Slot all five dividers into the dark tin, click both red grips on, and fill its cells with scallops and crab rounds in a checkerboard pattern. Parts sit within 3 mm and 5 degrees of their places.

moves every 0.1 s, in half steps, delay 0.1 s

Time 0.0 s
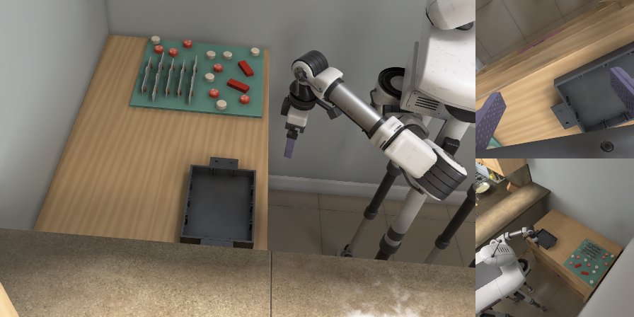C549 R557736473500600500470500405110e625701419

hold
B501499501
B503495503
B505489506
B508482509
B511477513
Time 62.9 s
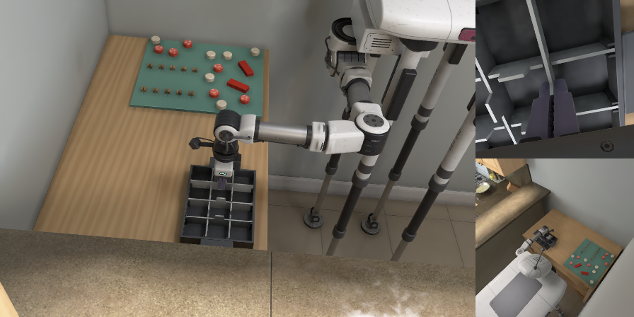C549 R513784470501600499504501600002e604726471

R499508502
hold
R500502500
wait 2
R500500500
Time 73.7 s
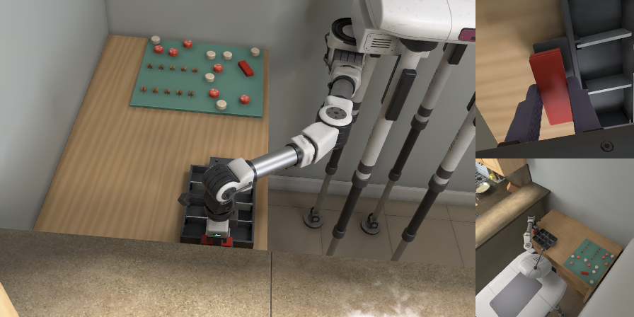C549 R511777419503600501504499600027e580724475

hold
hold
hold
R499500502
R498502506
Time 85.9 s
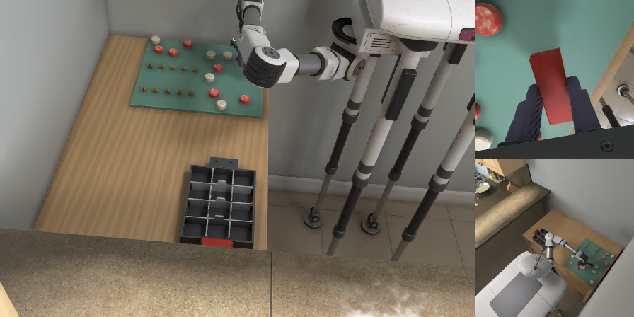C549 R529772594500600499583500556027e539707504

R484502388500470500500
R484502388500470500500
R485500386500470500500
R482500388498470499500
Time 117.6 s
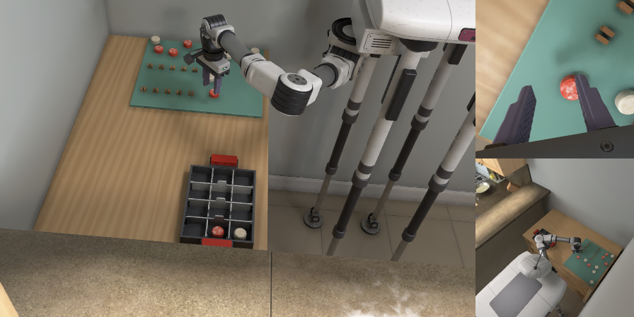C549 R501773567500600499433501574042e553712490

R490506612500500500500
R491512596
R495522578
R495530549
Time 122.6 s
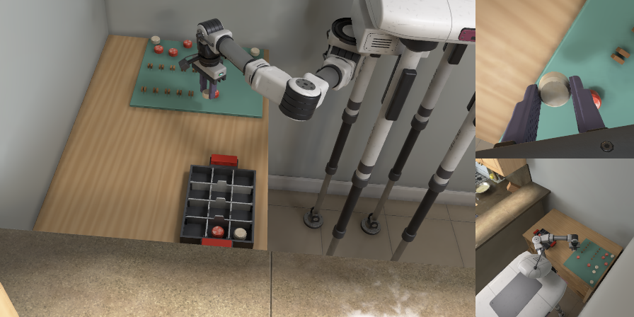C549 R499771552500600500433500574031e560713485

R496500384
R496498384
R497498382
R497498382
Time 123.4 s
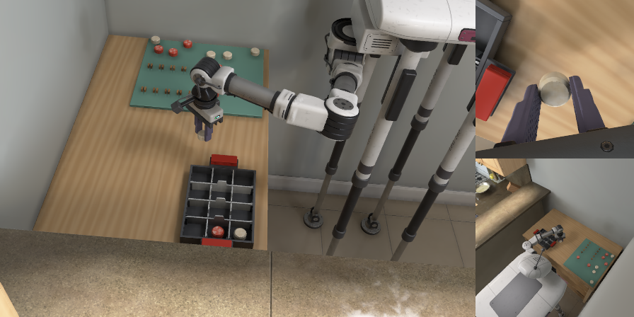C549 R498771501501600500433500574031e585718475

R497498380
R497498380
R497500380
R497500382
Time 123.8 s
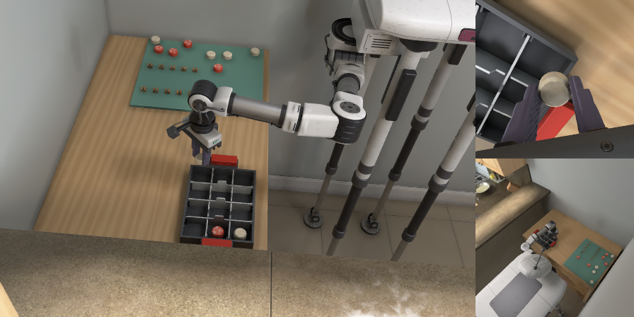C549 R497771480501600501433500574031e587719474

R497498382
R497498382
R497500382
R497504388
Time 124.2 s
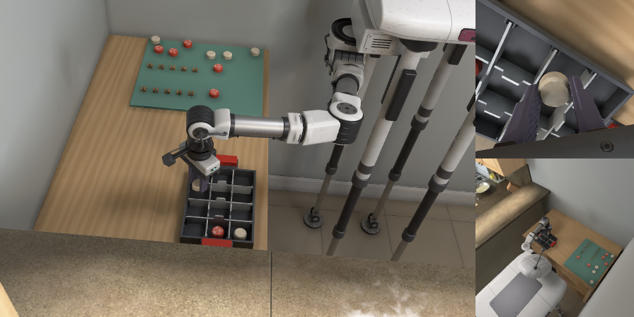C549 R497771454501600502432500574031e583720474

R495506400497498501500
R496514425
R496518451
R498518474
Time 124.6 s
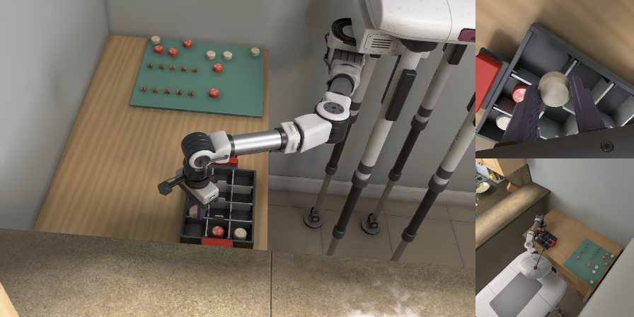C549 R497772437501600502432499573031e577722476

R497512491
hold
R499502502
hold
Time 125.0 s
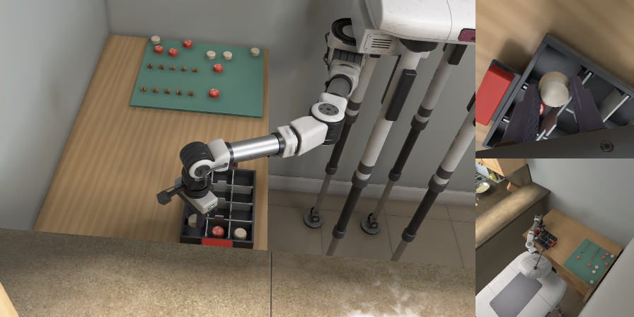C549 R496775434501600501432500573031e575723476

hold
R501510503
R503522505
R505536504
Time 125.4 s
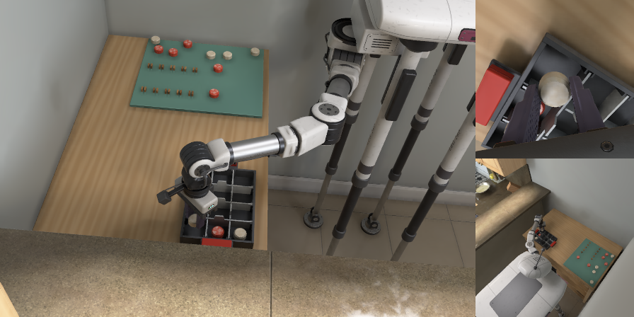C549 R496776434501600501432500573031e576723476

R502542501
R500542500
R499536502
R499524502
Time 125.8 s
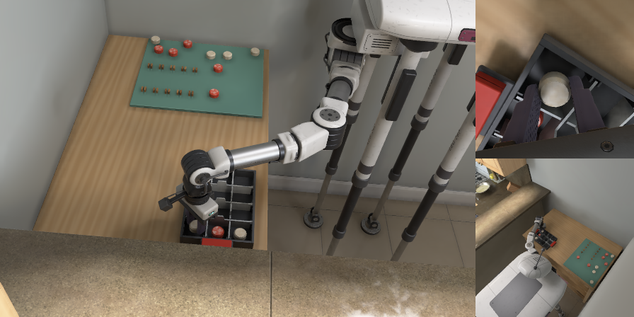C549 R497783434501600501432500573031e577727475

R500516500
R500510500
R500506500500500500504
hold
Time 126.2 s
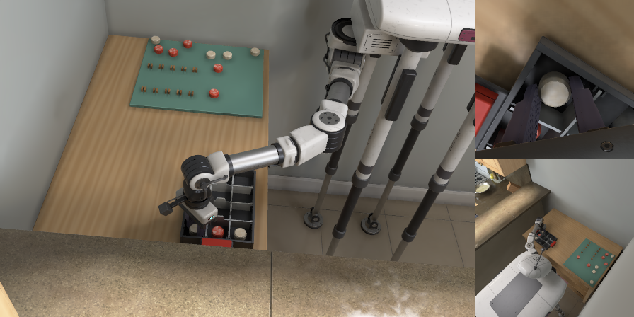C549 R497787434501600501432500573031e577729475

hold
hold
hold
hold
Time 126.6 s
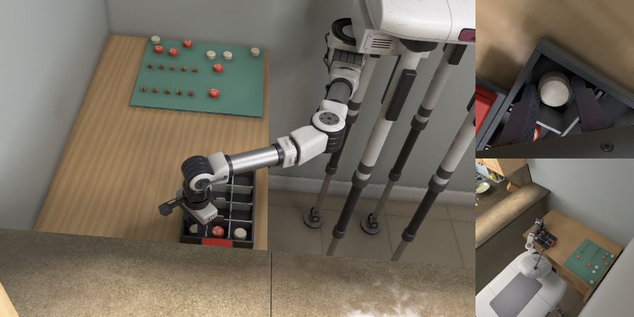C549 R497788434501600501432500573035e577729475

hold
R500492500
R500480500
R500460500
R500446500
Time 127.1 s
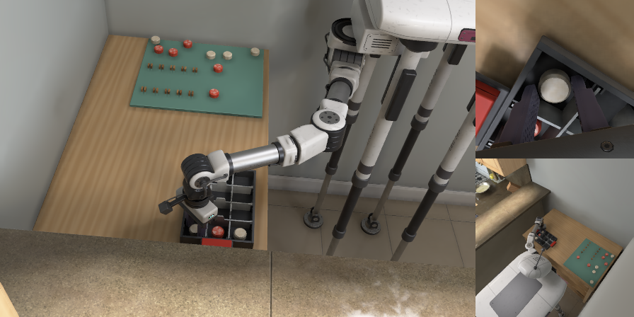C549 R497785434501600501432500573035e577728475

R500436508
R502438521
R504452547e521480494
R505472573501500498507
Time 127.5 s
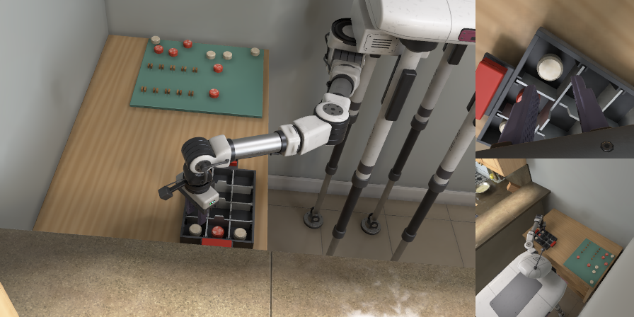C549 R497773437501600501432500573035e578722476

R505490598
R505500613
R507504619502500501500
R506504621
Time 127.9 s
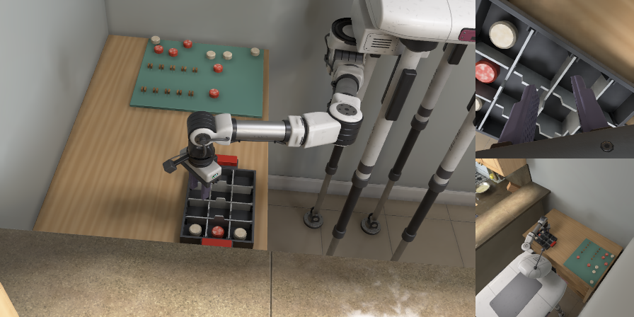C549 R498771460501600500432501573042e587720474

R507504619
R504504621
R507504619
R506504621
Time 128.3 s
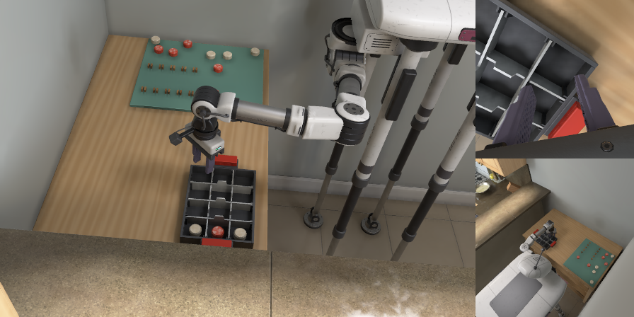C549 R499771480501600500432501573042e589719473

R507504619
R505504619503502499500e474504504
R507504619e467502506
R507504619
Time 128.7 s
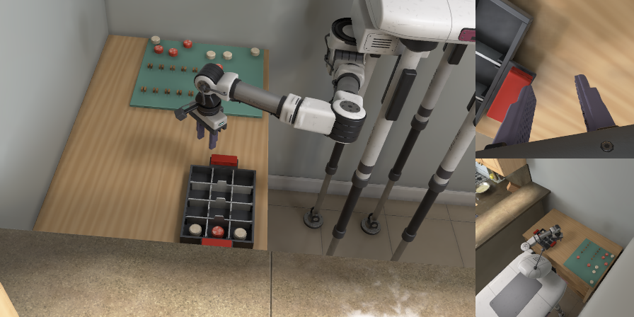C549 R501772504501600500432501574042e587718474

R507504619
R506504617
R506504617
R508502618
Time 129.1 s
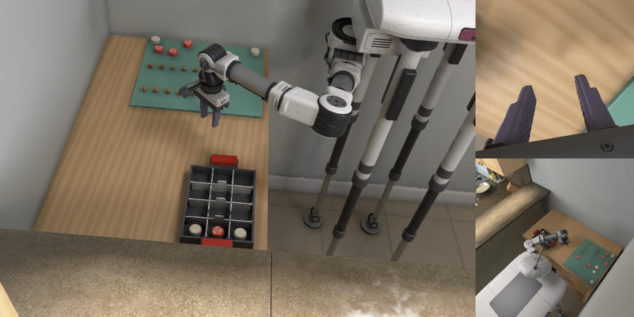C549 R502772528501600499432501574042e578717476

R507502619
R506502617
R506504617e422494543
R507506613e423498545
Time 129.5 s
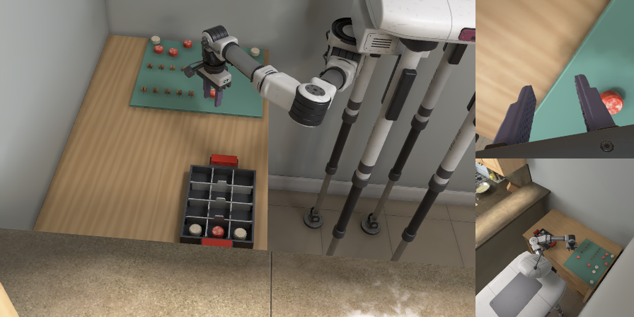C549 R503773552501600499432501574042e564714483

R507514599
R505522579
R503530551
R500532527
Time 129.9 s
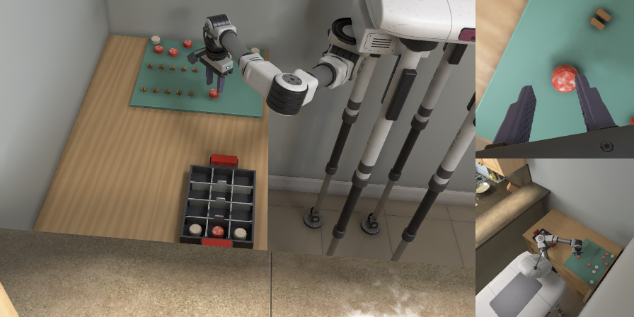C549 R504777571501600499433501574042e549714493

R500526508
R499516502
R500508500
hold
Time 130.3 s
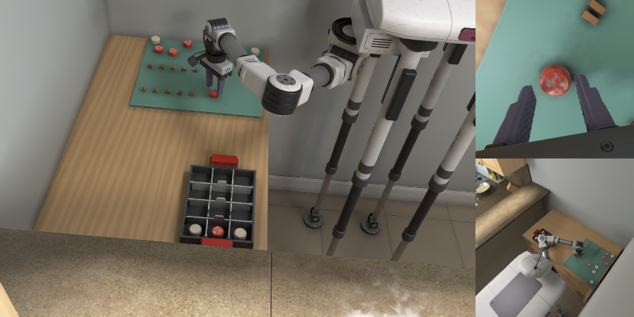C549 R504781573501600500432501574042e547715493

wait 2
R500502500
R500506500
R500510500
R500512500
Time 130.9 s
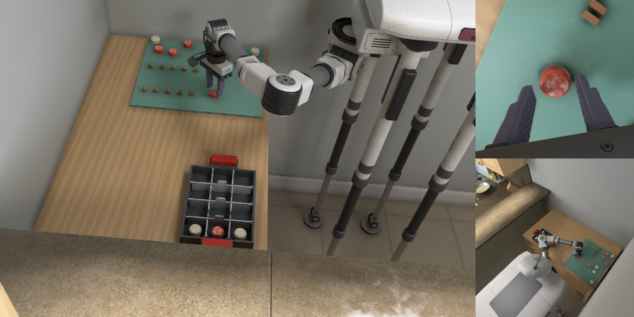C549 R504782573501600500432501574042e547716493

R500512500
R500512500
R500510500
R500510500
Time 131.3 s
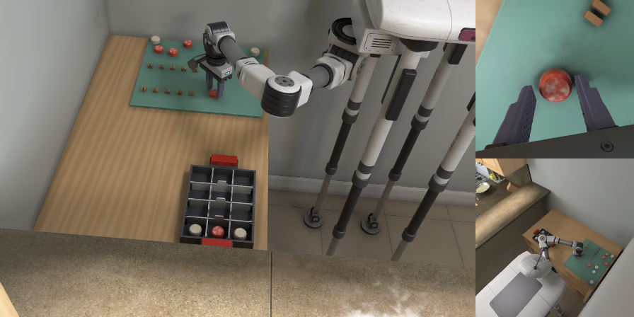C549 R504784573501600500432501574042e547717493

R500510500
hold
hold
hold
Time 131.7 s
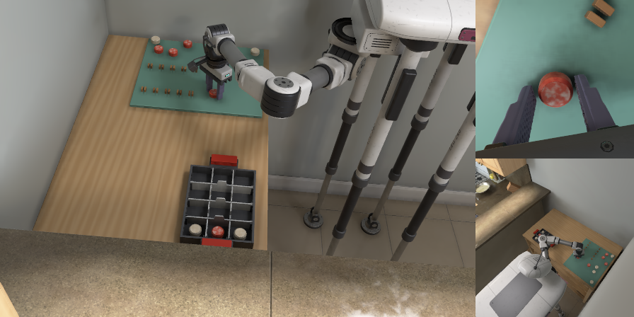C549 R504786573501600500432501574042e547718493

R500498500500500500497
R500500500500500500496
hold
R500500500
R500500500500500500497
hold
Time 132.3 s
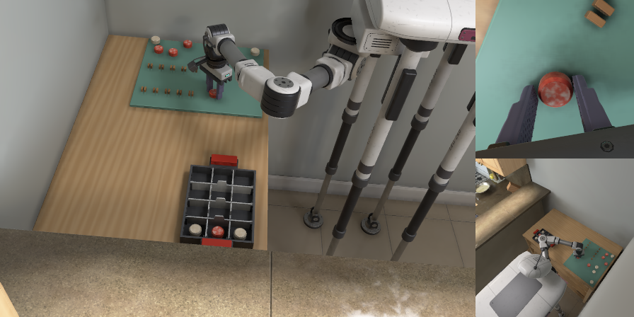C549 R504786573501600500432501574038e547718493

R500500500500500500497
hold
R500500500500500500497
hold
hold
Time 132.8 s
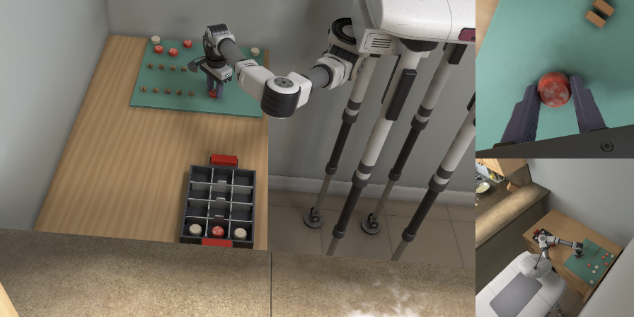C549 R504786573500600500432501574031e547718493

hold
R500490500
R500478500
R498460499
R499448496
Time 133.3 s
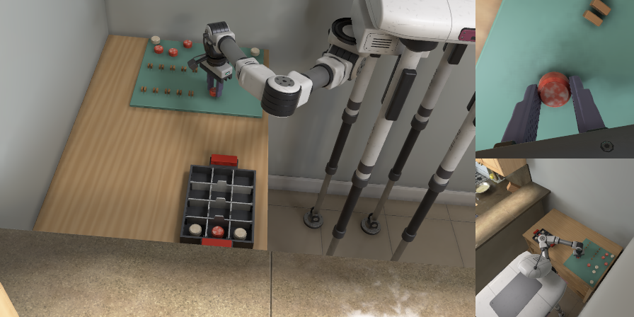C549 R504782573500600500432501574031e547716493

R502444480
R507450458
R514466429e561496458
R518482407e577508448
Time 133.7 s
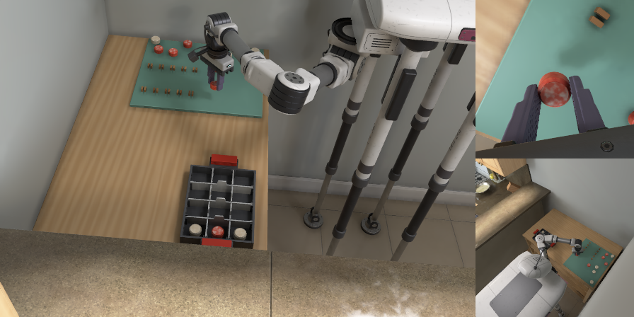C549 R505772567500600500433500574031e552712491

R521494391
R521498385
R522500383
R520500383
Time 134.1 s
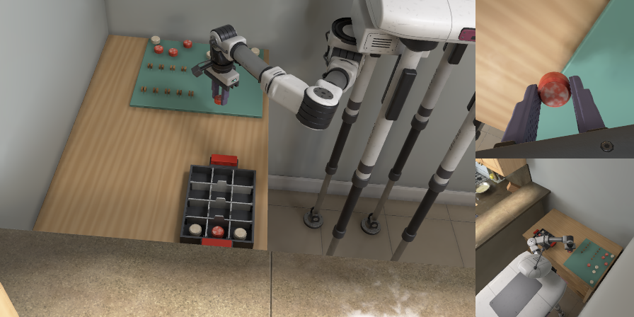C549 R509771545501600500433500574031e569714480

R520500383
R520500383
R522500383e583522482
R522500381
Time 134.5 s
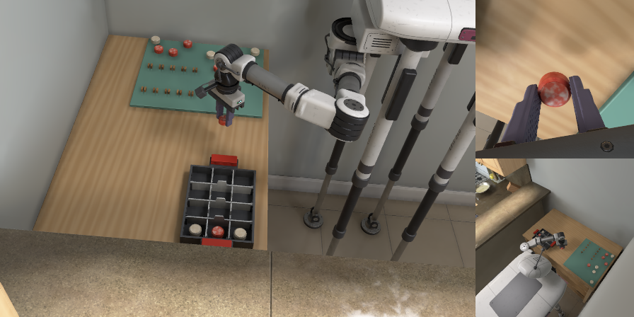C549 R514771518501600500432500574031e592718473

R522498381
R520498381
R520498383
R520500383
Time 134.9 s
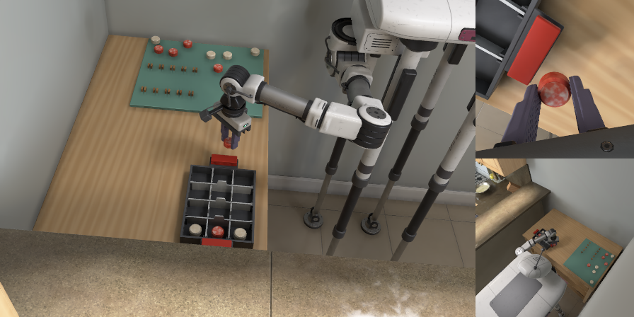C549 R518771497501600501433500574031e603720472

R520500381
R522500381
R522498381
R522498383
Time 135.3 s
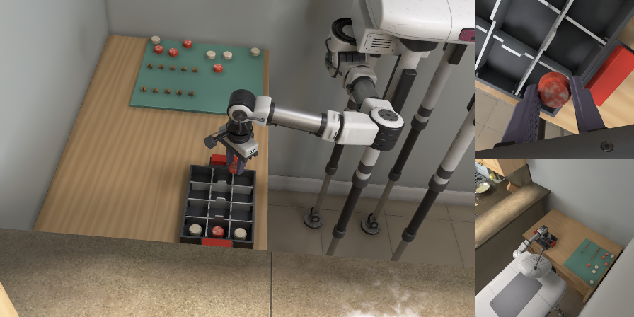C549 R522771474501600501433500574031e611721472

R520502389
R517508398
R514514423
R508518448498500499500
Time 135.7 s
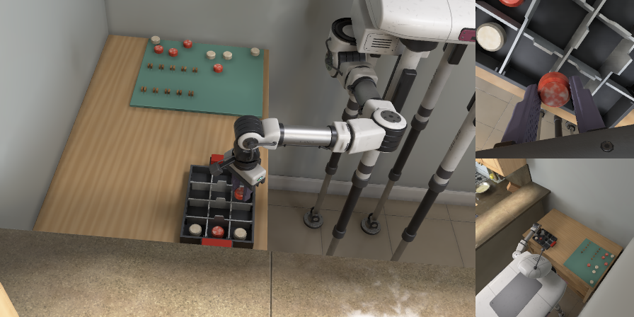C549 R526772452501600502432500574031e613722472

R504518474
R500514492
hold
hold
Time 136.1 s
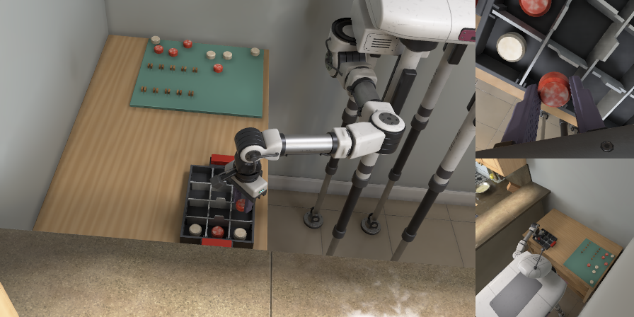C549 R527775447502600501432500574031e613724472

hold
R501510498
R503522497
R503536499e501524498
R500540500e501526498
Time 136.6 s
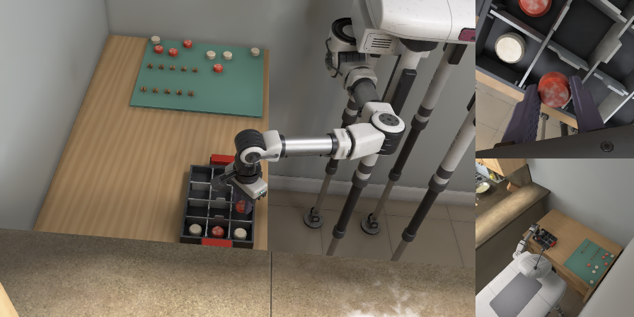C549 R527777447502600501432500574031e613725472

R500540500e501524498
R501532498
R502526501
R500518500
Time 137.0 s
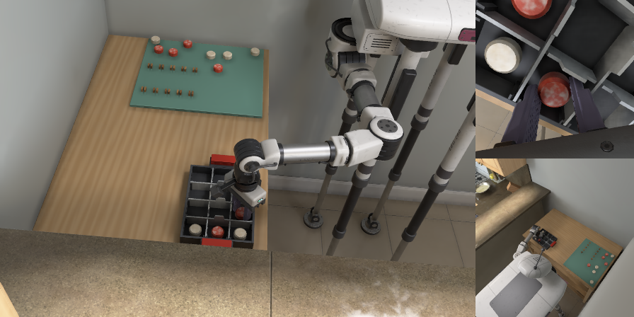C549 R527785447502600501432501574031e614730472

R500510500
R500506500500500500504
R500502500
hold
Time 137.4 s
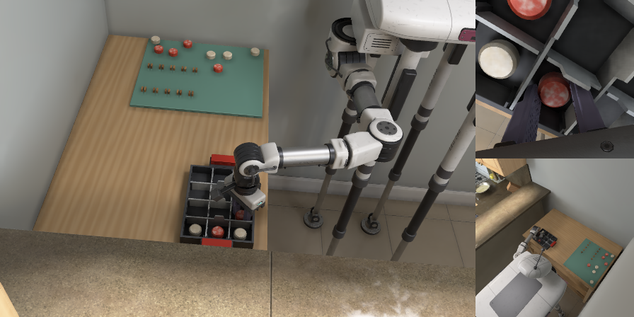C549 R527787447502600501432500574031e614731472

hold
hold
hold
R500492500
R500480500
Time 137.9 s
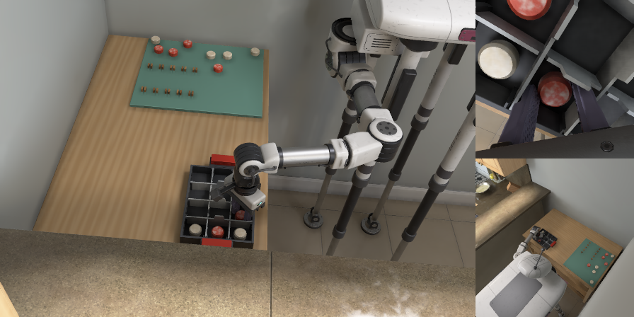C549 R527787447502600501432500574035e614731472

R500462500
R499446502
R498438508
R498440518
